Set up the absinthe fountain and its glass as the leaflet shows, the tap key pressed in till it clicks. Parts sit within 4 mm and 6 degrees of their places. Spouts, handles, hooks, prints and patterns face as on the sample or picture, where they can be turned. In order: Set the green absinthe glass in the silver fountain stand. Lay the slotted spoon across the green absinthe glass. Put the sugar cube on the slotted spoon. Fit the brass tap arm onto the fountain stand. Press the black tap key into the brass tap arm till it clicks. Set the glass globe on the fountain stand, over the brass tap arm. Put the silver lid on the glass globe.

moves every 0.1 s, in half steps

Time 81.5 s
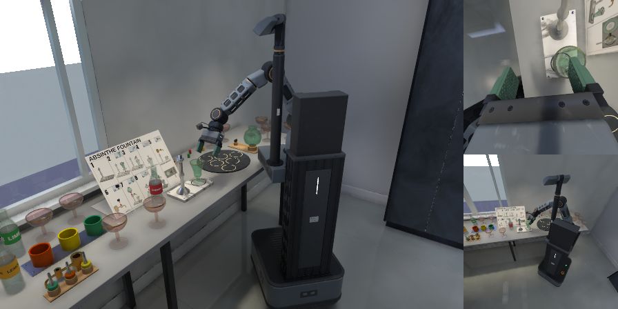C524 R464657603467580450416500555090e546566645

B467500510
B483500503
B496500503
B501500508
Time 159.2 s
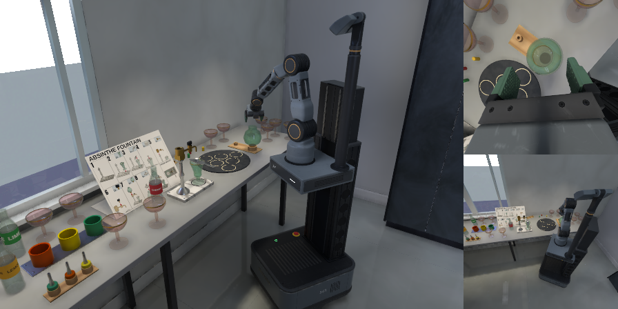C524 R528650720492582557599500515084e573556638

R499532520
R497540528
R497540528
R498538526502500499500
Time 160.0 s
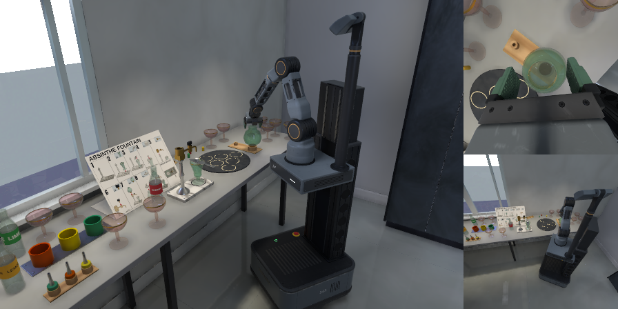C524 R527664729492582557599499515084e565561652

R498510508
hold
hold
hold
R500500500500500500460
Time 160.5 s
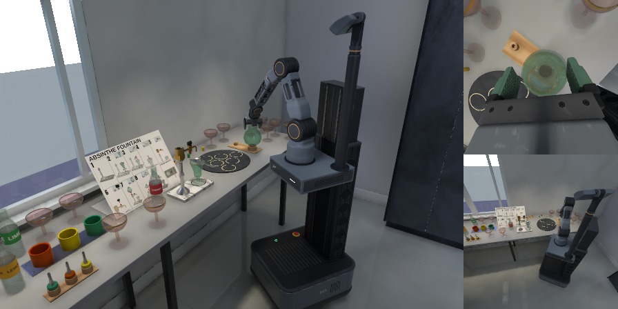C524 R527665730492582557599499515084e564562653

R500500500500500500460
R500500500500500500460
hold
R500500500500500500460
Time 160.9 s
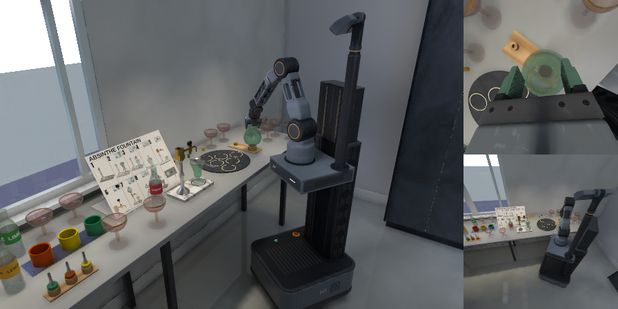C524 R527665730492582557599499515062e564562653

R500500500500500500460
R500500500500500500460
R500500500500500500490
R500500500500500500490
R500500500500500500490
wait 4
R499478498
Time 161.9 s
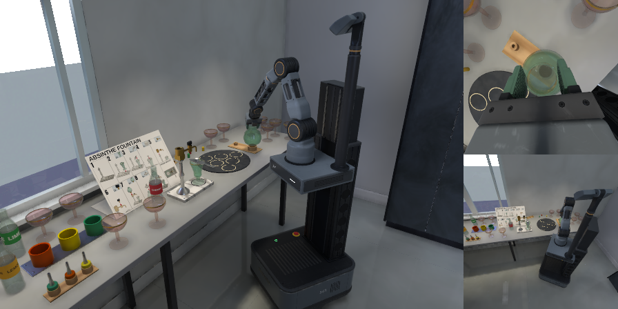C524 R527665730492582557599499515054e564562653

R498456497
R489440481501496502500
R477436458500490500500
R460438428500484500500
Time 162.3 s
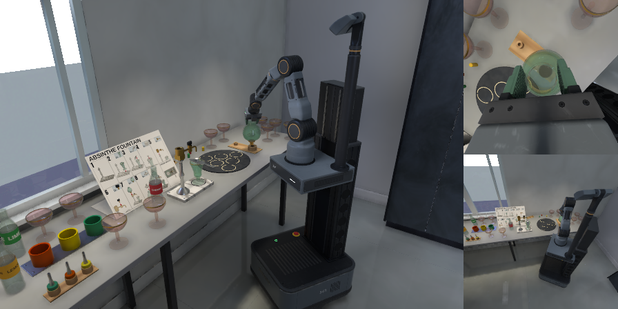C524 R524655726490582557598499518054e568559645

R447446406500478500500
R440450396500474500500
R439450394500474500500
R439450394501474502500
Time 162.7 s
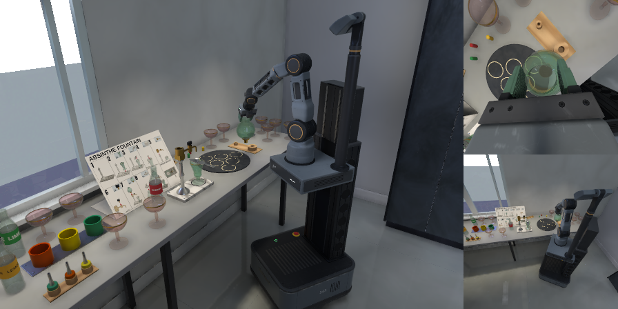C524 R513644706481582555594499534054e576555632

R440452391501474502500
R440450391498474501500
R438450392498474501500
R439450394500474500500
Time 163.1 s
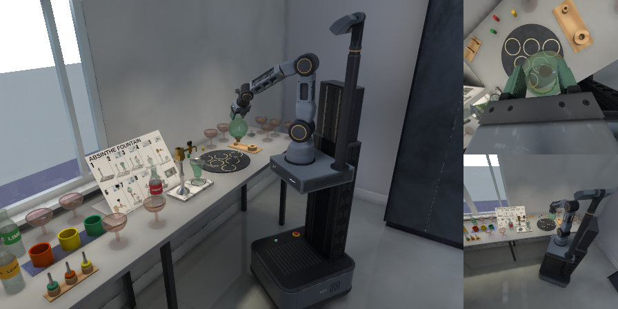C524 R500634683472582550586499550054e584555626

R438450392500474500500
R438448392501474502500
R438448392499474503500
R441448393498474501500
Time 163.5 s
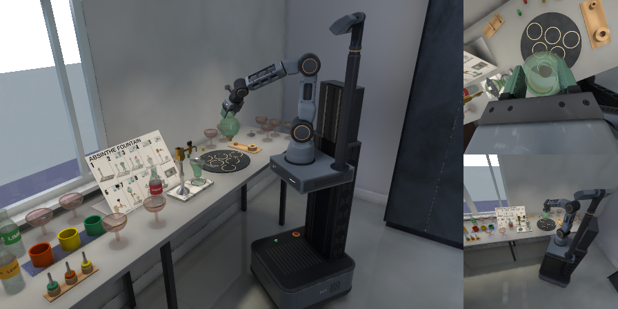C524 R487623661463582544576499565054e586555626

R441450393500474500500
R438450392501476502500
R438450392499476503500
R437448391498474501500
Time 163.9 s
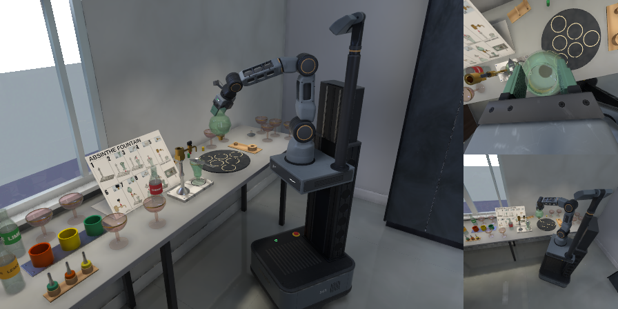C524 R475613639456582537563499577054e581555626

R440448391500474500500
R440448391501474502500
R440448391499474503500
R440448391498474501500
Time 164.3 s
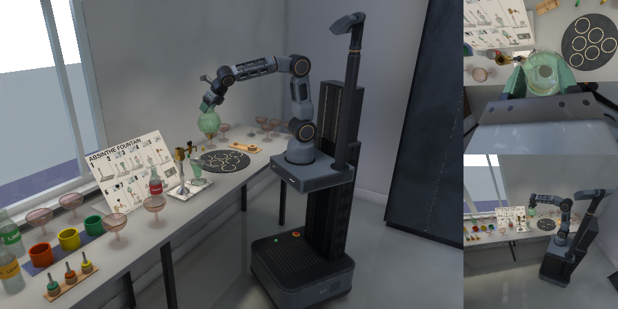C524 R463603616450582528548499588054e570556623

R438450392498474501500
R435452392501474502500
R434460397501476502500
R431496421499480503500
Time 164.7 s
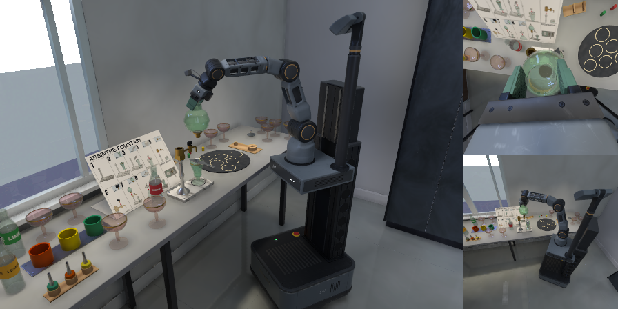C524 R450594594446582519531499595054e556560616

R428530454499486503500
R443542483
R464534500
R486518504
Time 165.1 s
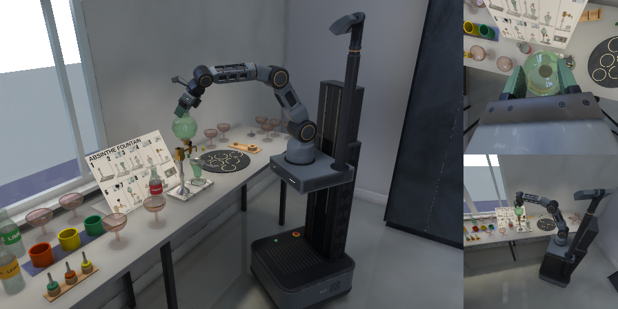C524 R438601588444582515525499597054e545566611

hold
hold
hold
R498498501
R492500503
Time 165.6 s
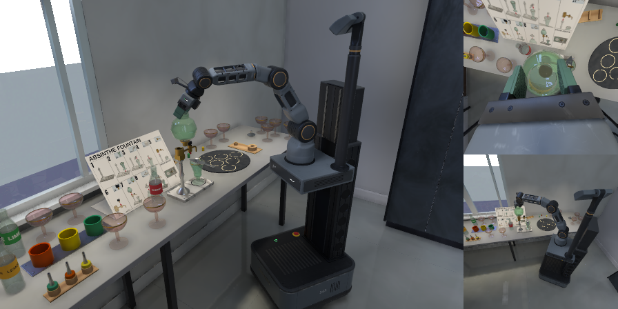C524 R437602588444581515525500597054e545566611

R491502504
R491502504
R491500504
R489500505
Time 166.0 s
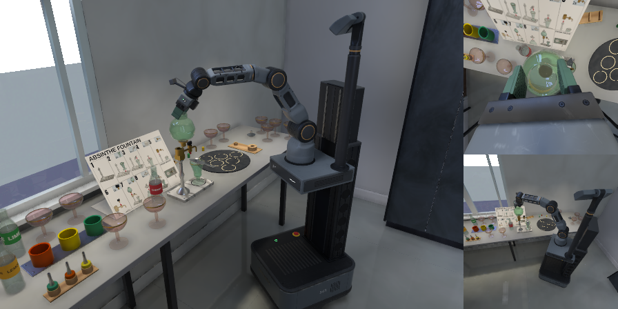C524 R435602589444581515525500597054e543568611

R489502505
R491500504
R492502503
R491504504
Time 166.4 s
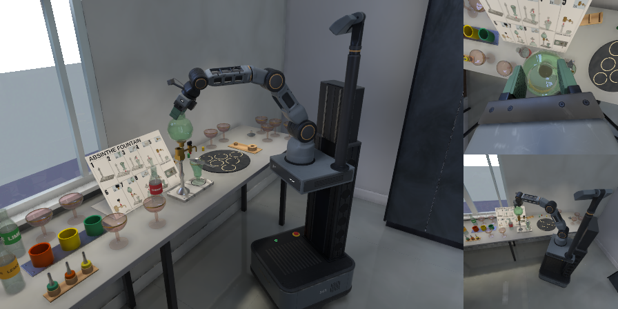C524 R433603590444581515525500597054e541569611

R491504504
R491504504498498501500
R492504503
R494506502
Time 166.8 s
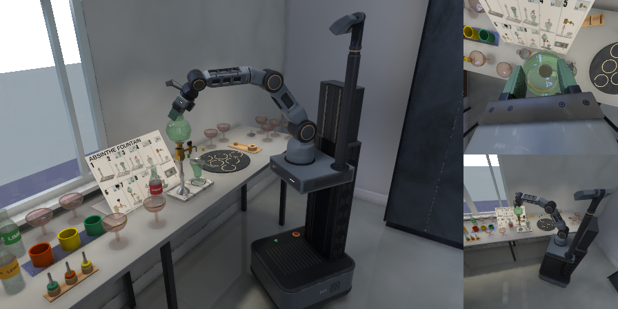C524 R431604591444581514525500597054e539570611

R497506499
R500508500
R503510501
R500510500
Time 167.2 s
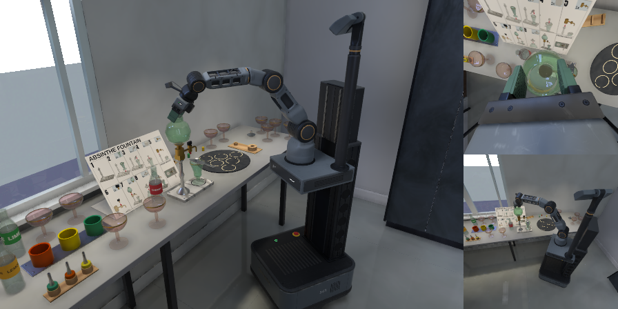C524 R430607591443581514525500597054e539570611

R502510499
R502510499
R502510499
R502510499
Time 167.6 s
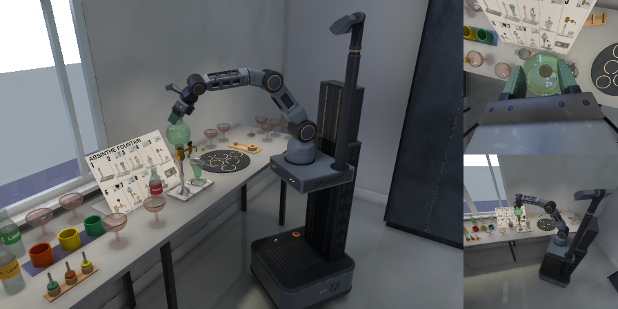C524 R430609590443581514525500597054e539570611

R502510499
R502508499
R500504500
hold
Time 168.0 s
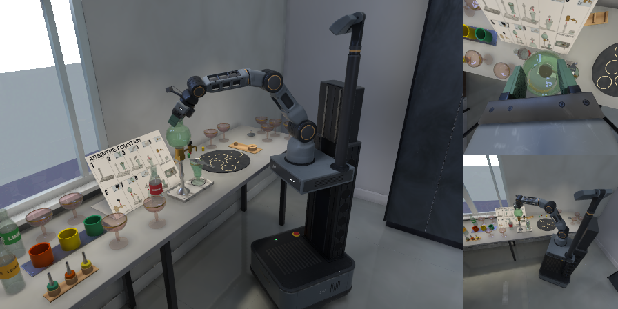C524 R430611590443581514524500597054e539570611

R501500502
hold
R501502502500502500530
hold
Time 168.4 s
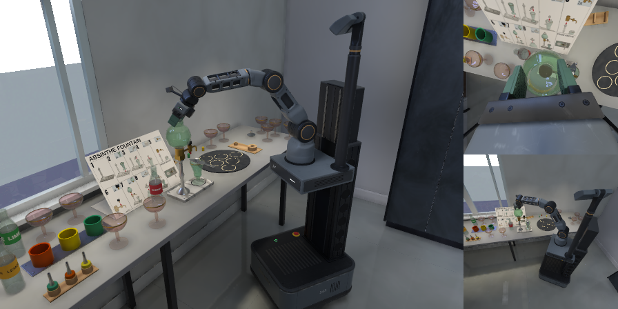C524 R430611590443581514525501597054e539570611

hold
hold
hold
hold
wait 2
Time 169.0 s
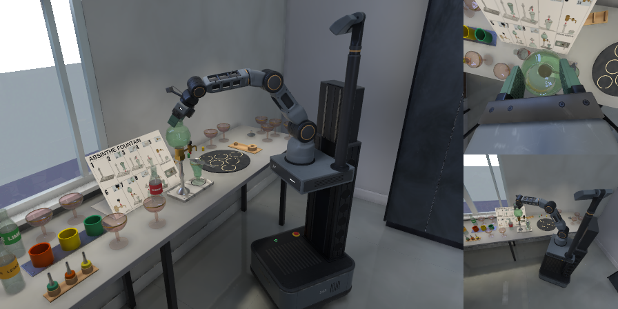C524 R430611590443581514525500597066e539570611

hold
hold
hold
hold
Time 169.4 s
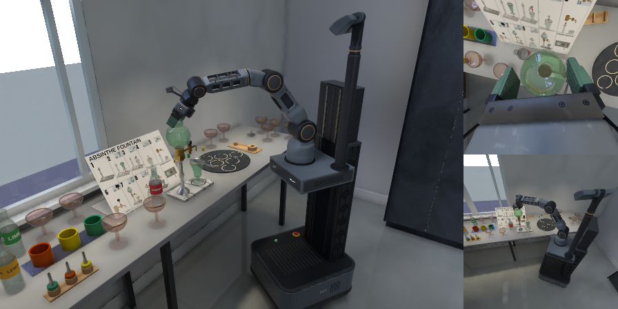C524 R430611590443581514525500597084e539570611

R516478494
R533456495500500500460
R551444512500504500460
R560454537500510500460
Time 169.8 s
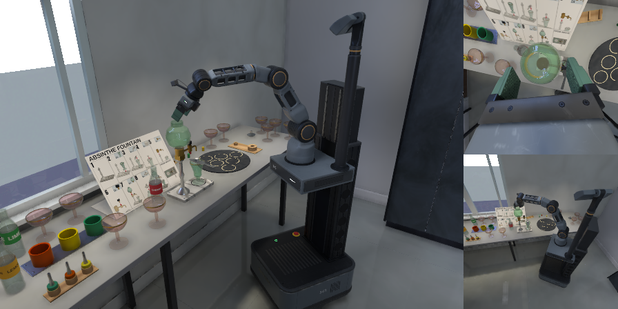C524 R438603591444581516527500596079e545566612

R559482574500516500500
R553510604500522500463
R549528621502526499500
R550530623502528499500
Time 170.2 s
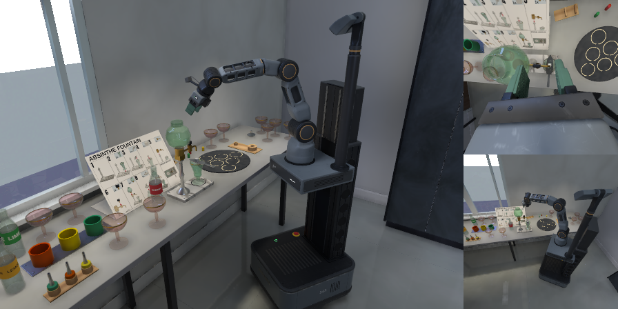C524 R449605613447581525542500591044e558559620

R552530622500528500500
R552532622500528500500
R551534620502526499500
R550536618503526501500
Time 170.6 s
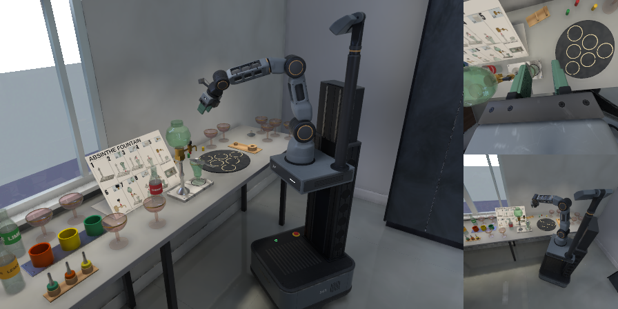C524 R460612638452581534559500581038e567556625

R550538618503526501500
R550540618500526500500
R550544618500526500500
R549546617502526499500
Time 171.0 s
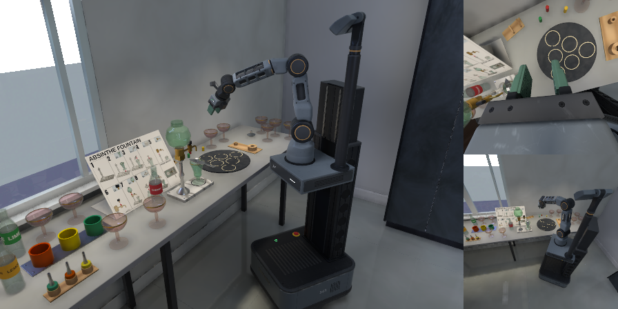C524 R471621663459581543572501569038e572556628

R549550614502526499500
R549552614502526499500
R549552617503526501500
R548552615503526501500
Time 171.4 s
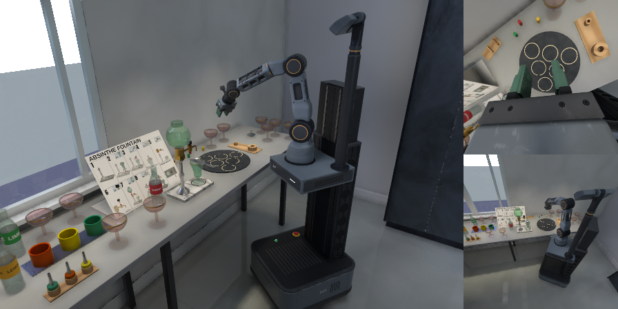C524 R482631686467580550584500554038e571556631

R546554613502526499500
R548554615502526499500
R548554615503526501500
R549552614503524501500
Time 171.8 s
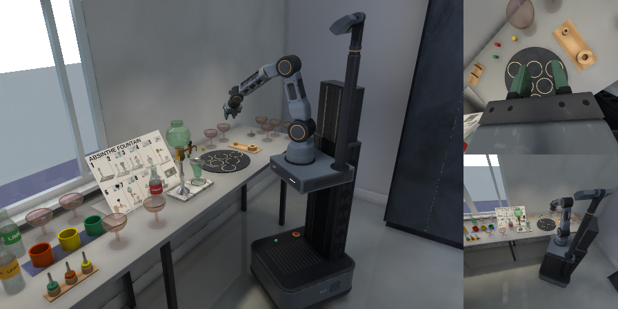C524 R492643710477580556592500538038e564558639

R549552614501524502500
R548552615500526500500
R548554615502526499500
R548552615502526499500
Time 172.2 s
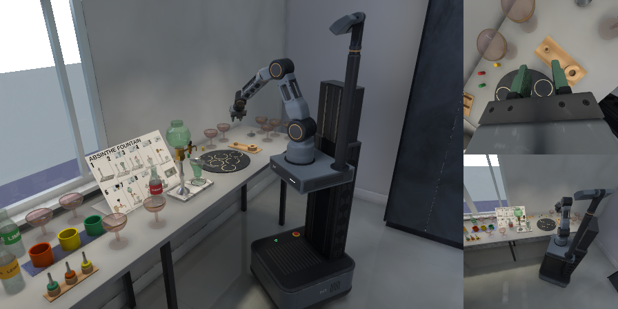C524 R503654733487580559598500521038e558563651

R548552615503524501500
R548552615503524501500
R548554615502524499500
R550554615502526499500
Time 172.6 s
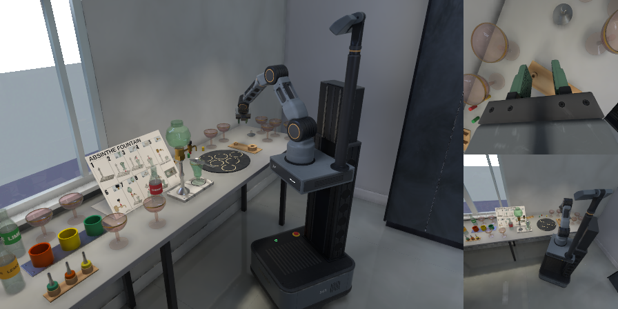C524 R514665756498580560600500504038e554573667

R549554617503526501500
R548552612503526501500
R543548604502522499500
R538544593502520499500
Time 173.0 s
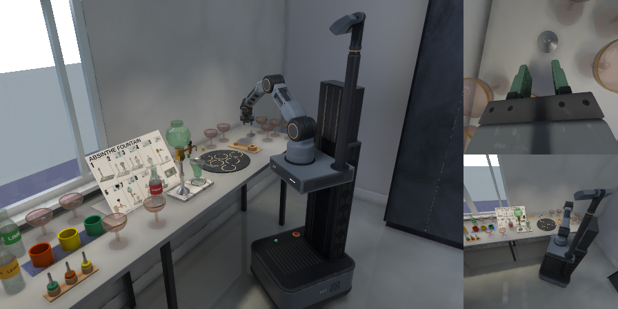C524 R524675778509579560599499486038e552588683

R528534570503514501500
R519522547503510501500
R508508523
R503504508500502500500
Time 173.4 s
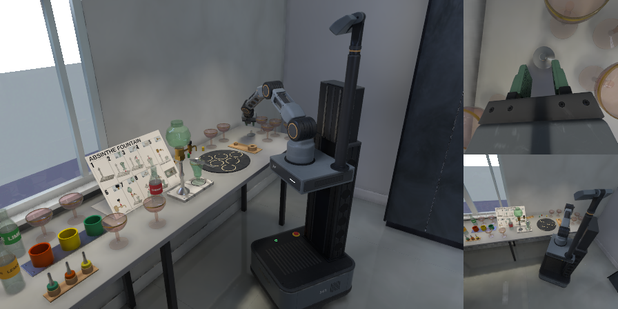C524 R527679787512579560598500480038e552597689

R498500501
hold
hold
hold
R502516511
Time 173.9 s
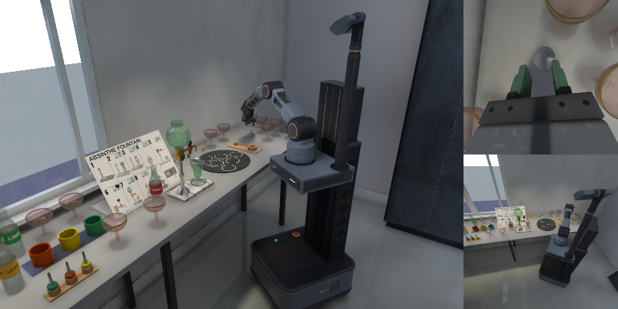C524 R527680787512579560598500480038e552598690

R506534520
R508548526
R508546526
R507540524
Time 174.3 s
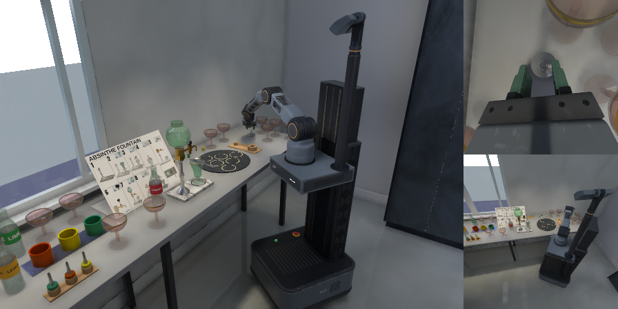C524 R529689792512579560598500480038e552606694

R507534524
R504528521
R504522517
R503516512
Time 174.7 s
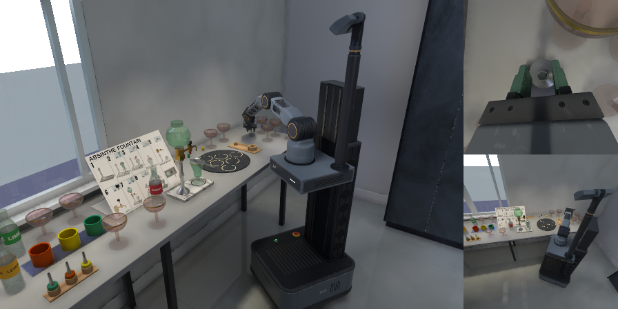C524 R530694796512579560598500480038e553614697

R501512509
hold
hold
hold
R500500500500500500497
